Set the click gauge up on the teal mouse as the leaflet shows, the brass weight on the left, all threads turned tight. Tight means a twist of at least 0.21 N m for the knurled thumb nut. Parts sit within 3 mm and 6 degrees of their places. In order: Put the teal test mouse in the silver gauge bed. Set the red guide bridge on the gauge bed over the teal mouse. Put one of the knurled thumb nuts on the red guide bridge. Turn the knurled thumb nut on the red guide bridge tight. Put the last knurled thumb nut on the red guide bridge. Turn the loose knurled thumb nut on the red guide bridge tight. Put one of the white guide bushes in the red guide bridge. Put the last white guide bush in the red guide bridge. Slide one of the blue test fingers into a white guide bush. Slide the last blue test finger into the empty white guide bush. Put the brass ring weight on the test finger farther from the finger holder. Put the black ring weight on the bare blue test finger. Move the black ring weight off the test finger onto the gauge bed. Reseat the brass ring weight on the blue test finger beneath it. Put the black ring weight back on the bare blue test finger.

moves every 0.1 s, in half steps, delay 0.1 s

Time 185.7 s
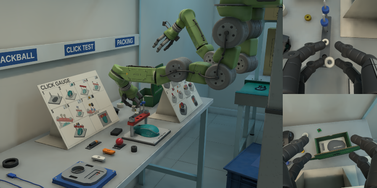C515 R528547716443574535553500585074t518455646i518545647m482545647r482455647e599556654 L491611633529574561590501456015t519516647i518484647m482483647r482517647e540553557

L517460397500504497500
L517462397m500506498
L517462397r500494498
L516464399
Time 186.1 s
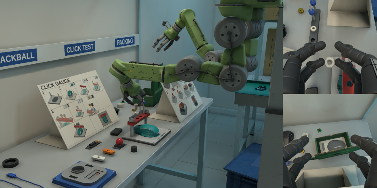C515 R528547716443574535553500585074t518455646i518545647m482545647r482455647e599556654 L495602611530574561590500456015t519516647i518484647m482483647r482517647e549549547

L516474405
L511502436501504498500m500507497
L506528471r500494498
L502526491498502499500r500493498
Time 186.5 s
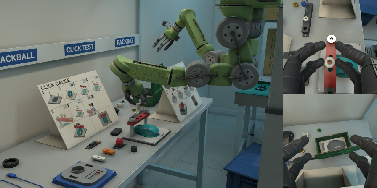C515 R528547716443574535553500585074t518455646i518545647m482545647r482455647e599556654 L497597593530573561589501455015t519516647i518484647m482483647r482517647e554554540

hold
hold
Lm500507498
L506500499
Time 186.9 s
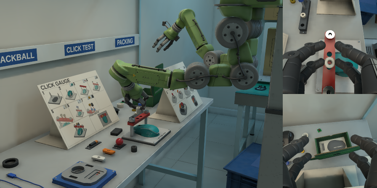C515 R528547716443574535553500585074t518455646i518545647m482545647r482455647e599556654 L497601592531574560589500454015t519516647i518484647m482483646r482517647e554555540

L510506510r500492498
L514512524m500508498
L514514527r500492497
L515514523r500492497
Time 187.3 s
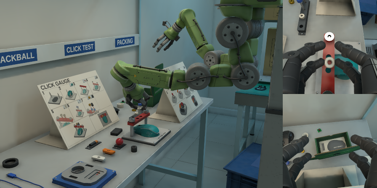C515 R528547716443574535553500585074t518455646i518545647m482545647r482455647e599556654 L499602595531574560589500454015t519516647i518484647m482483647r482517647e555556540

L511514512
L505512504m500509497r500492497
L501512498
L501510498
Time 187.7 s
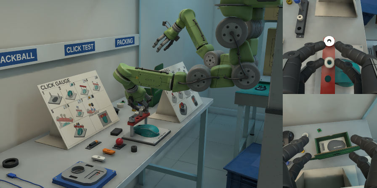C515 R528547716443574535553500585074t518455646i518545647m482545647r482455647e599556654 L501605598531574560589500454015t519516647i518484647m482483647r482516647e556558541

L501506498
Lm500510497
Lm500510496
hold
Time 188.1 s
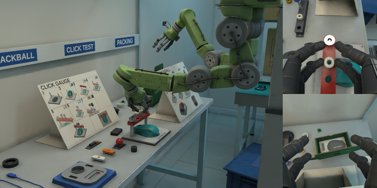C515 R528547716443574535553500585074t518455646i518545647m482545647r482455647e599556654 L501607598531574560589500454015t519516647i518484647m482483647r482516646e556559541

L501500498m500511496
L501490498r500492498
L501480496e497496500
L496476486e494500498
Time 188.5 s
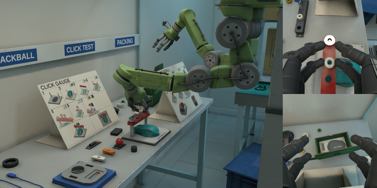C515 R528547716443574535553500585074t518455646i518545647m482545647r482455647e599556654 L501606598531574560589500454015t519516647i518484647m482483647r482517646e556559541

L489478475
L487482471
L489488473
L494494485
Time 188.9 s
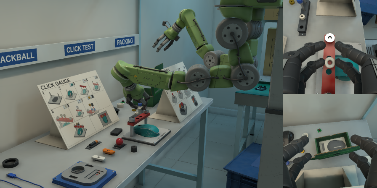C515 R528547716443574535553500585074t518455646i518545647m482545647r482455647e599556654 L498602594531574560589500454015t519516647i518484647m482484647r482517647e555557540

Lr500490497
hold
Lm500511496
Lr500490497
hold
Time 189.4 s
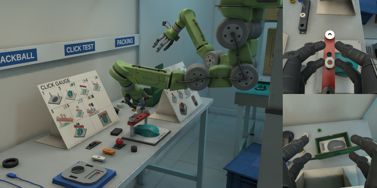C515 R528547716443574535553500585074t518455646i518545647m482545647r482455647e599556654 L497601592531574560589500454015t519516647i518484647m482484647r482517647e554557540

L501500498
Lr500489497
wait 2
L508506512
L512512526r500489496
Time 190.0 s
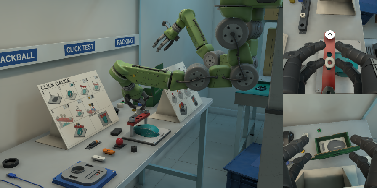C515 R528547716443574535553500585074t518455646i518545647m482545647r482455647e599556654 L497601593531574560589500454015t519516647i518484647m482484647r482517647e554557540

L514514527
L512512523
L508512512
L505512504r500489496
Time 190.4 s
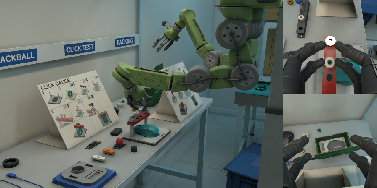C515 R528547716443574535553500585074t518455646i518545647m482545647r482455647e599556654 L500605598531574560589500454015t519516647i518484647m482484647r482517647e555559541

L501512498
L501510498
L501506498
Lr500488496
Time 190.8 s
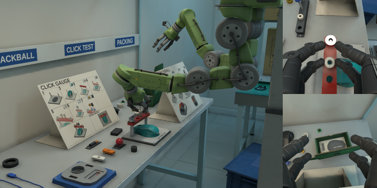C515 R528547716443574535553500585074t518455646i518545647m482545647r482455647e599556654 L500607598531574560589500454015t519516647i518484647m482484646r482517647e555560541

Lm500512497
hold
L501502498
L503492497r500488495
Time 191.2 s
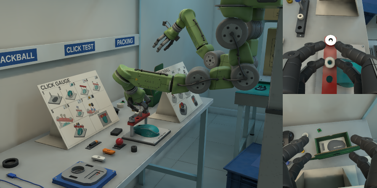C515 R528547716443574535553500585074t518455646i518545647m482545647r482455647e599556654 L500607598531574560589500454015t519516647i518484647m482484647r482517647e555560541

Re499498502 L502480494e498506499
L497476485r500488495
L490478474m500512495
L487482471
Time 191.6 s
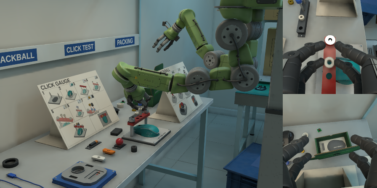C515 R528547716443574535553500585074t518455646i518545647m482545647r482455647e599556654 L499603595531574560589500454015t519516647i518484647m482483648r482516646e555560541

L489488475
L494494485m500513495
Lm500513494r500489496
L501498498
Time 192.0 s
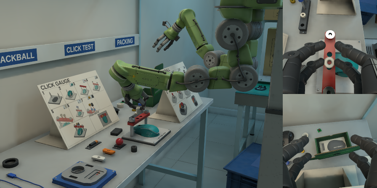C515 R528547716443574535553500585074t518455646i518545647m482545647r482455647e599556654 L497601592531574560589500454015t519516647i518484647m482483647r482516646e554558540

hold
hold
L508506512m500513495
L517512524
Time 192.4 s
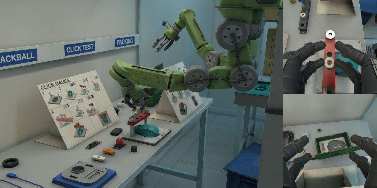C515 R528547716443574535553500585074t518455646i518545647m482545647r482455647e599556654 L497601592531574560589500454015t519516647i518484647m482483646r482516646e553558540

L518514525r500489497
L513514521
L508514512m500514495
L505512504r500488496
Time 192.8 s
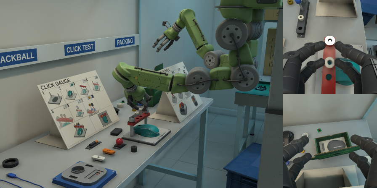C515 R528547716443574535553500585074t518455646i518545647m482545647r482455647e599556654 L500604598531574560589500454015t519516647i518484647m482484646r482517647e555561541

L503512500
L501512498
hold
hold
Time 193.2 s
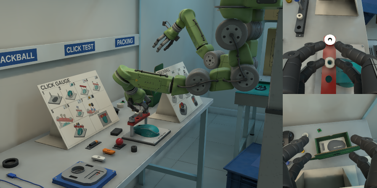C515 R528547716443574535553500585074t518455646i518545647m482545647r482455647e599556654 L500607598531574560589500454015t519516647i518484647m482484646r482517647e556562541

hold
L501508498e499494502
L501518498r500487496
L501518498r500487495
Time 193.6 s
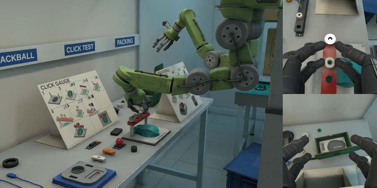C515 R528547716443574535553500585074t518455646i518545647m482545647r482455647e599556654 L500609598531574560589500454015t519516647i518484647m482484646r482517647e556562541

L501514498
L501506498m500513496
hold
Lr500487495
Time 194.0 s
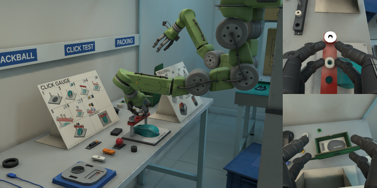C515 R528547716443574535553500585074t518455646i518545647m482545647r482455647e599556654 L500611598531574560589500454015t519516647i518484647m482484646r482516647e556562541

hold
Lt500503500i500497500m500511496r500489496
Lt500507500i500493500m500506496r500494496
Lm500505497r500495497
Lm500503497r500496497
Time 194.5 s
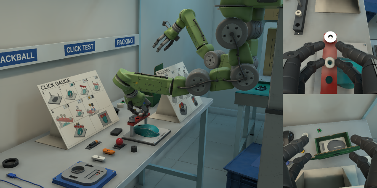C515 R528547716443574535553500585074t518455646i518545647m482545647r482455647e599556654 L500611598531574560589500454020t519518647i518482647m482484646r482517646e556562541

Lm500503498r500497498
Lm500501498r500498498
Lm500501499r500499499
Lm500500499r500499500
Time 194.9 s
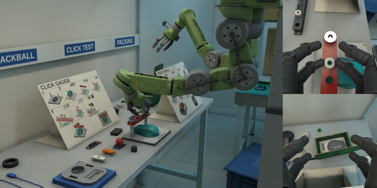C515 R528547716443574535553500585074t518455646i518545647m482545647r482455647e599556654 L500611598531574560589500454029t519522647i518478647m482482645r482517644e556563541

Lm500499501r500500501
Lm500498501r500501501
Lr500502501
L501496498t500501500i500499500m500496502r500504501
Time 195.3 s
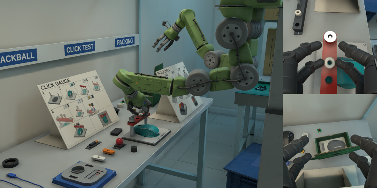C515 R528547716443574535553500585074t518455646i518545647m482545647r482455647e599556654 L500611598531574560589500454029t519522647i518477647m482482645r482518645e556563541

L502478501m500496501r500504501
L502460507r500504501
L498460537
L496474571
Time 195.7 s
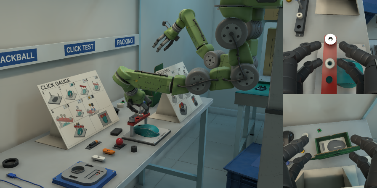C515 R528547716443574535553500585074t518455646i518545647m482545647r482455647e599556654 L500606600531574560589500454031t519523647i518477647m482477646r482523647e555560542

L492494592500498500500
L490508600
L490514603
L490514603
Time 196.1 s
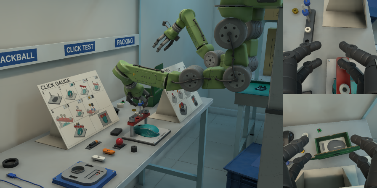C515 R528547716443574535553500585074t518455646i518545647m482545647r482455647e599556654 L499605617531574560589499455031t519523647i518477647m482477646r482523647e550560548

L492514602500498503500
L492516602500496503500
L494524596
L494532583
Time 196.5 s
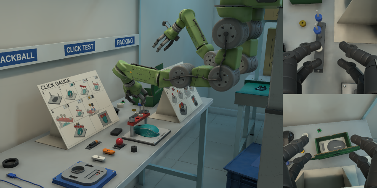C515 R528547716443574535553500585074t518455646i518545647m482545647r482455647e599556654 L496609640531574559589499455031t519523647i518477647m482477646r482523647e542559560

L495540550
L498540519
L500526500
hold
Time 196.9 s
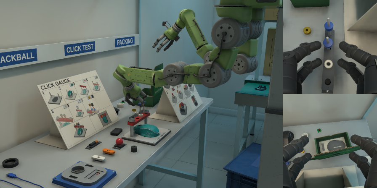C515 R528547717443574535553500585074t518455646i518545647m482545647r482455647e599556654 L495617652530574560590499456031t519523647i518477647m482477646r482523647e538559568

hold
hold
hold
hold
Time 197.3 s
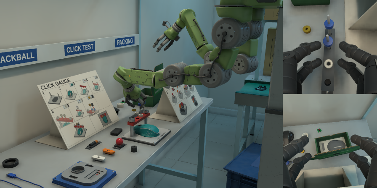C515 R528547716443574535553500585074t518455646i518545647m482545647r482455647e599556654 L495618652530574560590500456031t519523647i518477647m482477646r482523647e538560568

hold
L500498497
hold
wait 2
L501518498e495494503
